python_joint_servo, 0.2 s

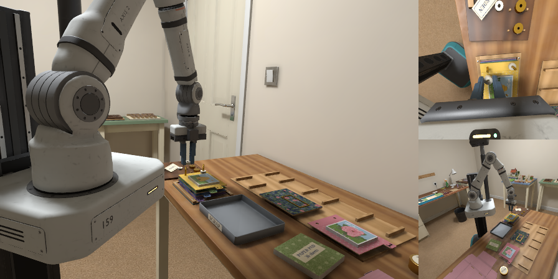R joints -79 28 129 0 23 122, 139 394 97, 0 0 -100, 68 74 0, 19. Torso joints 542. Base. Camera 477 -403 363, -31 93 -22, 94 32 4
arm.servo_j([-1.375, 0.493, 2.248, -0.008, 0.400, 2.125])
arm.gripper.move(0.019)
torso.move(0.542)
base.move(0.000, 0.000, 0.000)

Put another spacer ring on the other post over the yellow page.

arm.servo_j([-1.377, 0.497, 2.245, -0.008, 0.399, 2.126])
arm.gripper.move(0.011)
